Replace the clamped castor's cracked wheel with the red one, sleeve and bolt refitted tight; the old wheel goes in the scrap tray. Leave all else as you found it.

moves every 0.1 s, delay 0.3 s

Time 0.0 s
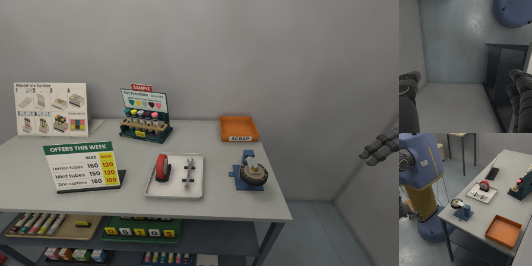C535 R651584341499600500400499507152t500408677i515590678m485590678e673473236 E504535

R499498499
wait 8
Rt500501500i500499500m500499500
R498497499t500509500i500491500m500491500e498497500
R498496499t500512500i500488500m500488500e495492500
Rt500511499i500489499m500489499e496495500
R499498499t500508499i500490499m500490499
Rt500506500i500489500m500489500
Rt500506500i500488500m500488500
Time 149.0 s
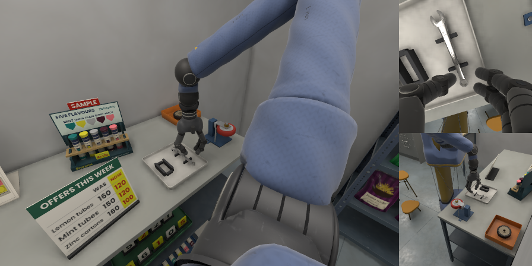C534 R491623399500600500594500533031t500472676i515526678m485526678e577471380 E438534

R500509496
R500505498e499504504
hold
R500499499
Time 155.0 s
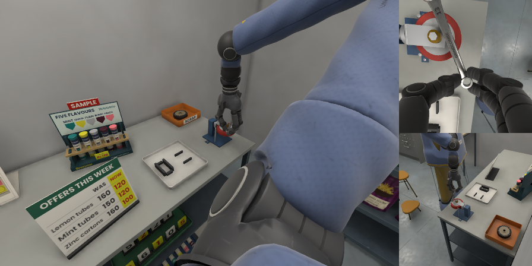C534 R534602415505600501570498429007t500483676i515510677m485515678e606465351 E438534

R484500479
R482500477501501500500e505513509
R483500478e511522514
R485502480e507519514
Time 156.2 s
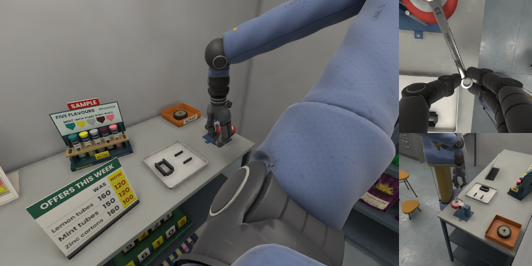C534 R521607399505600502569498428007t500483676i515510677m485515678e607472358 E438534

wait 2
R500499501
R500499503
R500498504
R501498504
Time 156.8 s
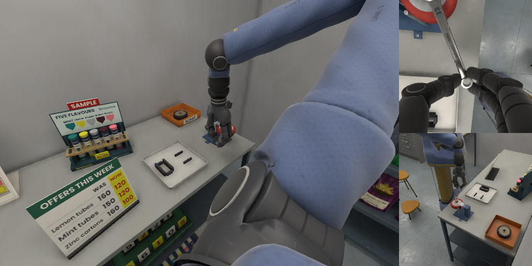C534 R522607399505600502569498428007t500483676i515510677m485515678e607473358 E438534

R501498503
R501499503
R500499504
R500498505
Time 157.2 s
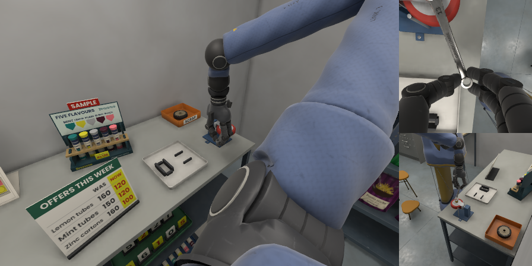C534 R522607402505600502569498428007t500483676i515511677m485515678e607473359 E438534

R500498504
R501498504
R501498504
R500498498
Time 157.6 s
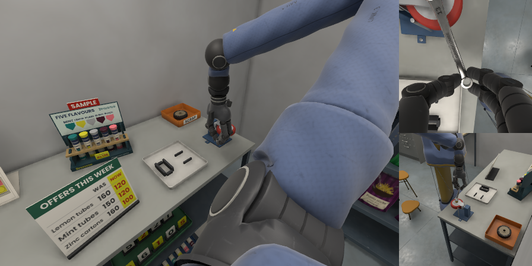C534 R522607404505600502569498428007t500483676i515511677m485515678e606473359 E438534

hold
R501499499
hold
hold
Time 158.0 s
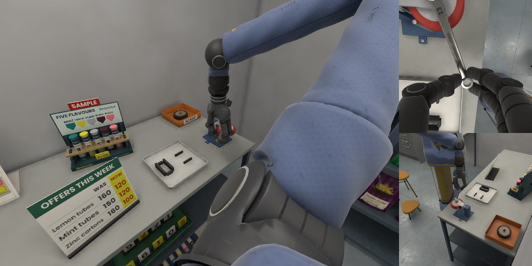C534 R522607405505600502569498428007t500483676i515511678m485515678e606473360 E438534

hold
R491499503501508500500
R483500508501515500500i500484493
R479500511500518500500
R479499512500518500500
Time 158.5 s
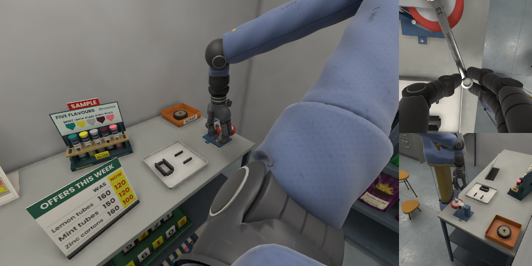C534 R522607404505600502569498428007t500484676i515511677m485515678e606473360 E438534

R481498513501518500500
R482498514501518500500
R483498515501518500500
R484499516501518500500
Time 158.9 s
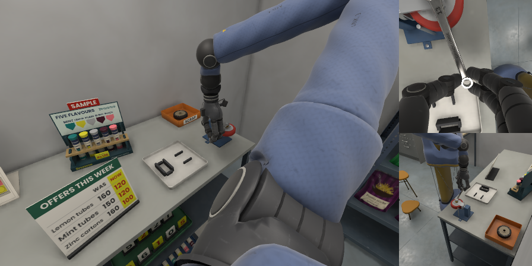C534 R514608409505600501549498413007t500484676i515511678m485515678e601477368 E438534

R486498517501518500500
R487498518501518501500
R488498519501518501500
R489498520501518500500e484499510
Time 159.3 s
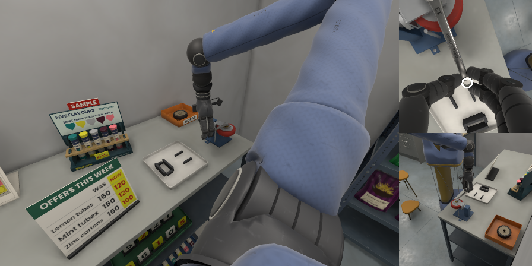C534 R507608416506600499524498403007t500484676i515511678m485515678e595481376 E438534

R490498521501517500500e479489506
R491498521501517500500e483495507
R493498521501518501500e491505509
R495498523501518501500
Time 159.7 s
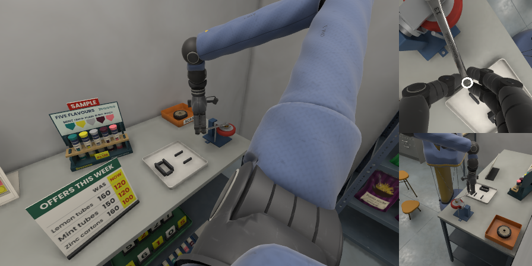C534 R502608424505600498496498400007t500484675i515511678m485515678e589483381 E438534

R496498523501518501500
R497498522501516500500
R498497514501510500500
hold
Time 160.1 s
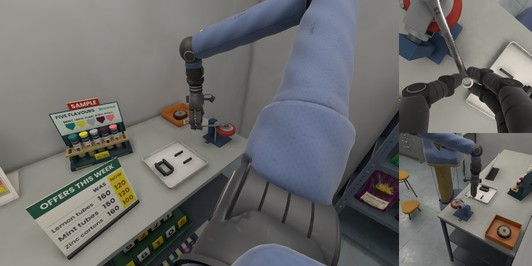C534 R499608434505600496470498405007t500484675i515511678m485515678e584483385 E438534

hold
hold
R499498510501507501500
R500498519501514501500
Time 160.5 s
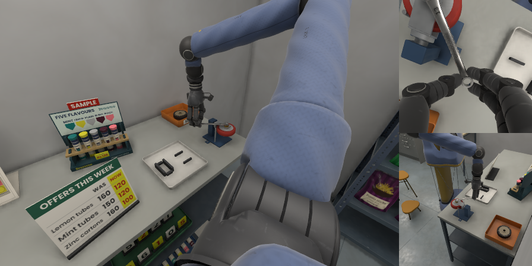C534 R499608439504600495455498411007t500484675i515511678m485515678e582485387 E438534

R502498523501516500500t500518492i500483492e491500505
R503498523501516500500e486491502
R504497522501517500500e490496502
R506497522501517500500e496506505
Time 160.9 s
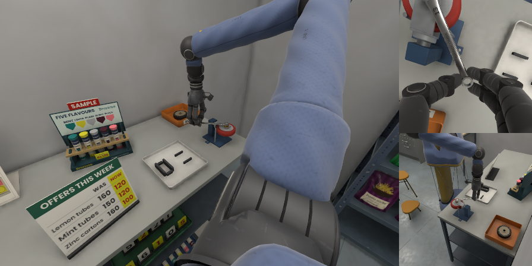C534 R499608443503600495446498416007t500484675i515511678m485515678e582487388 E438534

R508497523501516501500e500510506
R510497522501516501500
R511497521502517500500
R512497521502517500500
